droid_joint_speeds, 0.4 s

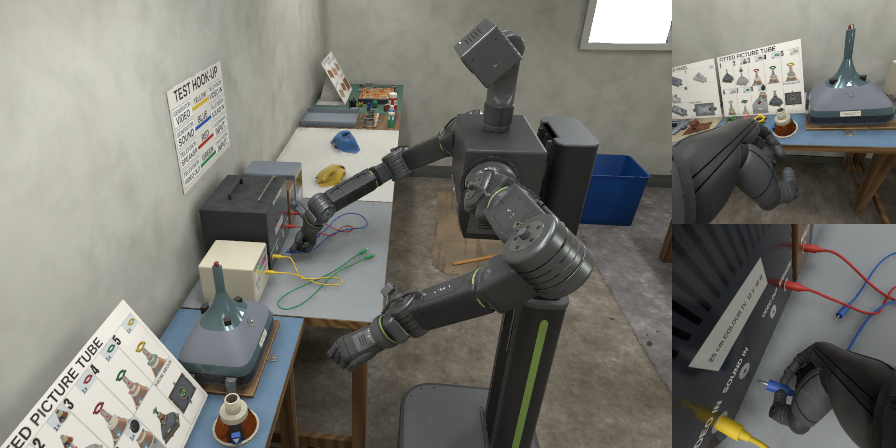R joints 48 38 -71 78 37 -59 156, 606 -218 29, 53 51 -68, 2 -81 -59, 2, tips 15 27 90, 16 47 92, 5 38 53, -9 36 48, -18 35 43. L joints 30 107 -77 134 -7 -27 140, 353 371 163, 23 -40 -88, -87 -50 0, 8, tips 15 -25 91, 15 -54 92, 5 -36 62, -9 -34 55, -18 -32 50. Torso joints 742. Base. Camera 257 1160 911, 13 -87 -48, -99 -14 -1

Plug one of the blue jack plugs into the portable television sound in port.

[0.01, -0.01, 0.00, -0.02, 0.01, 0.00, -0.02, 1.00, -0.001, -0.006, 0.003, -0.002, 0.005, 0.004, 0.000, 0.000, 0.005, 0.001, -0.003, 0.004, 0.000, -0.002, 0.003, 0.00, 0.00, 0.00, 0.00, 0.00, 0.00, 0.00, 0.90, 0.000, 0.000, 0.000, 0.000, 0.000, 0.000, 0.000, 0.000, 0.000, 0.000, 0.000, 0.000, 0.000, 0.000, 0.000, 0.000, 0.000, 0.000, 0.000]
